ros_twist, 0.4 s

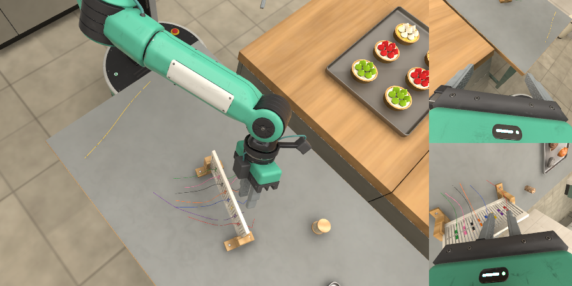R 859 -411 145, 31 -41 -86, 82 -35 46, 26. L 451 27 135, 39 -65 -65, -84 -55 4, 110. Camera 883 -610 828, -22 32 -92, 72 70 7

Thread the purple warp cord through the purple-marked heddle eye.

right_twist: {linear: {x: 0.023, y: -0.028, z: -0.062}, angular: {x: 0.00, y: 0.00, z: 0.00}}
right_gripper: {position: 0.026}
left_twist: {linear: {x: -0.001, y: 0.001, z: 0.000}, angular: {x: 0.00, y: 0.00, z: 0.00}}
left_gripper: {position: 0.110}
